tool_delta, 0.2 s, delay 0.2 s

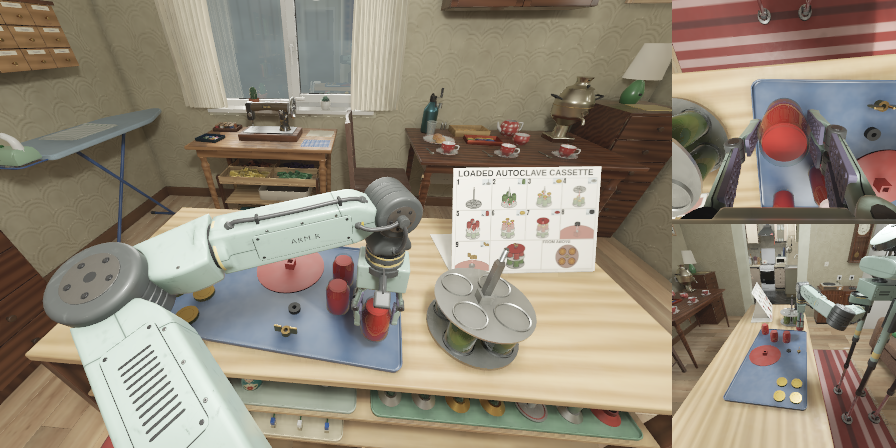R 80 445 333, 0 100 0, -99 0 17, 57. Base. Camera 559, 0 57 82, 100 0 0

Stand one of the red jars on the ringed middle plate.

R489438434500500500491 B500500500
